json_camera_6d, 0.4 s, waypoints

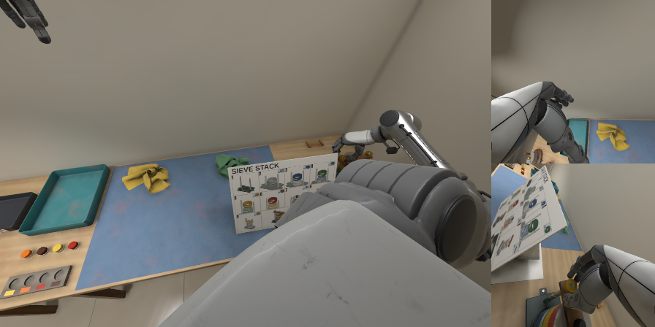R 421 -28 786, 2 62 78, -87 -38 32, 30, tips 15 28 134, 25 73 135, 6 74 135, -12 74 132. L -397 -266 353, 0 62 78, 69 57 -45, 104, tips 9 10 133, 25 -112 135, 6 -113 135, -11 -113 131. Base. Head -43 52. Camera 783, 0 -62 -79
{"right": {"position": [0.421, -0.028, 0.786], "rotation": [-0.494, 0.686, -0.534, -0.869, -0.377, 0.319], "gripper": 0.030, "thumb": [0.015, 0.028, 0.134], "index": [0.025, 0.073, 0.135], "middle": [0.006, 0.074, 0.135], "ring": [-0.012, 0.074, 0.132]}, "left": {"position": [-0.397, -0.266, 0.353], "rotation": [0.726, -0.539, 0.427, 0.687, 0.569, -0.451], "gripper": 0.104, "thumb": [0.009, 0.010, 0.133], "index": [0.025, -0.112, 0.135], "middle": [0.006, -0.113, 0.135], "ring": [-0.011, -0.113, 0.131]}, "base": [0.000, 0.000, 0.000], "head": [-0.758, 0.900]}

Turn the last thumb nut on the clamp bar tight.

{"right": {"position": [0.420, -0.030, 0.785], "rotation": [0.182, 0.771, -0.610, -0.983, 0.143, -0.112], "gripper": 0.022, "thumb": [0.016, 0.032, 0.134], "index": [0.024, 0.069, 0.135], "middle": [0.006, 0.072, 0.135], "ring": [-0.012, 0.066, 0.131]}, "left": {"position": [-0.397, -0.266, 0.354], "rotation": [0.726, -0.539, 0.426, 0.687, 0.569, -0.451], "gripper": 0.104, "thumb": [0.009, 0.010, 0.133], "index": [0.025, -0.112, 0.135], "middle": [0.006, -0.113, 0.135], "ring": [-0.011, -0.113, 0.131]}, "base": [0.000, 0.000, 0.000], "head": [-0.757, 0.900]}
